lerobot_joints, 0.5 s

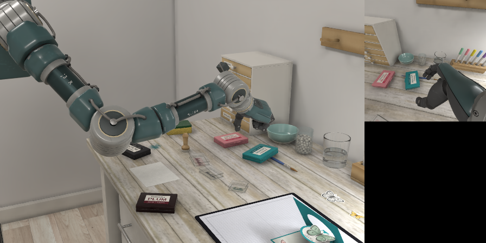R joints 32 39 -16 79 62 -56 20, 662 -263 150, 11 53 -84, 99 -14 4, 58, tips 15 11 125, 24 84 125, 7 84 126, -9 41 66, -22 39 59. Torso joints 724. Camera -19 -1317 605, 38 86 -33, 91 -41 -1
{"j1.pos": 32.0, "j2.pos": 39.3, "j3.pos": -16.5, "j4.pos": 78.9, "j5.pos": 61.8, "j6.pos": -56.4, "j7.pos": 20.0, "grip.pos": 61, "thumb_x.pos": 14.8, "thumb_y.pos": 10.5, "thumb_z.pos": 124.6, "index_x.pos": 23.6, "index_y.pos": 83.9, "index_z.pos": 125.4, "middle_x.pos": 6.6, "middle_y.pos": 83.5, "middle_z.pos": 125.6, "ring_x.pos": -9.5, "ring_y.pos": 40.5, "ring_z.pos": 66.0, "little_x.pos": -21.6, "little_y.pos": 39.1, "little_z.pos": 59.3, "t1.pos": 723.6}

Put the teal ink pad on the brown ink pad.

{"j1.pos": 30.6, "j2.pos": 34.7, "j3.pos": -16.9, "j4.pos": 87.3, "j5.pos": 36.6, "j6.pos": -57.1, "j7.pos": 48.5, "grip.pos": 100, "thumb_x.pos": 14.8, "thumb_y.pos": -10.2, "thumb_z.pos": 123.5, "index_x.pos": 23.6, "index_y.pos": 103.5, "index_z.pos": 125.5, "middle_x.pos": 6.6, "middle_y.pos": 103.4, "middle_z.pos": 125.2, "ring_x.pos": -9.5, "ring_y.pos": 40.5, "ring_z.pos": 66.1, "little_x.pos": -21.4, "little_y.pos": 39.2, "little_z.pos": 58.6, "t1.pos": 723.6}
